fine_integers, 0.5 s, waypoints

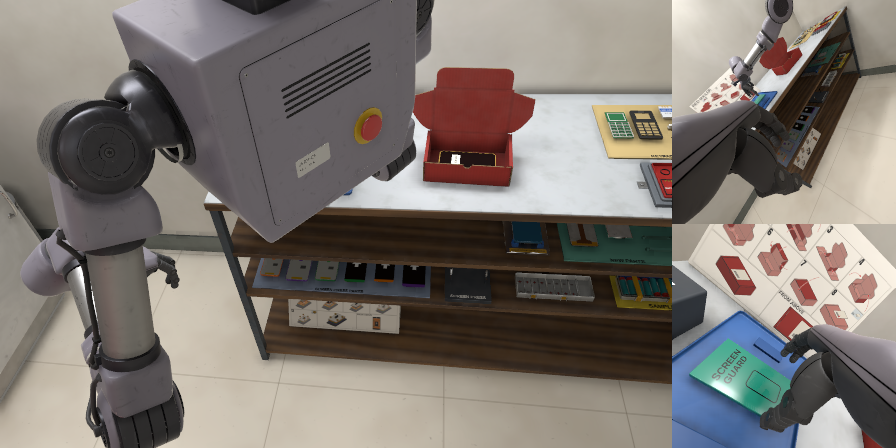R 489 -416 67, 0 0 -100, 66 -75 0, 83, tips 15 -2 124, 25 96 125, 5 96 125, -11 40 66, -27 38 59. L 267 200 173, 1 -11 -99, -11 99 -11, 50, tips 15 -15 124, 23 -79 125, 5 -79 125, -11 -40 66, -27 -38 59. Base. Camera -496 321 987, 56 -42 -71, -67 -74 -9
48882,-41649,6733,29353,11058,-4,8333,1475,-226,12407,2499,9596,12539,500,9618,12543,-1132,4022,6592,-2708,3776,5919,26682,19987,17262,-1710,31314,-1694,4981,1500,-1453,12430,2343,-7941,12538,500,-7927,12530,-1126,-3970,6628,-2704,-3758,5936,0,0,0

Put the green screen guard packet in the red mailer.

51016,-39720,2598,29366,11058,18,8301,1486,-224,12410,2468,9567,12534,500,9671,12541,-1138,4021,6602,-2713,3774,5927,26713,20038,17275,-1709,31312,-1689,5004,1507,-1433,12430,2359,-7958,12540,500,-7933,12526,-1152,-4048,6636,-2705,-3757,5944,1,3,1
